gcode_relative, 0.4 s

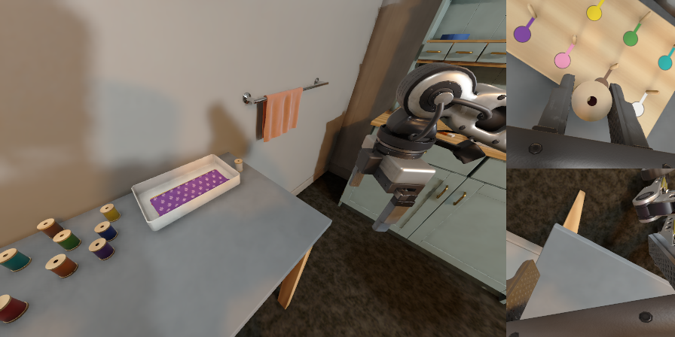R 330 -275 163, 0 0 -100, -97 23 0, 108. L 206 603 104, 25 42 -87, 86 -51 0, 32. Base. Camera 126 -12 422, 79 -11 -60, -14 -99 0

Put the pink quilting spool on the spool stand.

T2 G91 G1 X-4.3 Y40.4 Z-10.7 A0.1 B-0.1 C3.7 S28.3
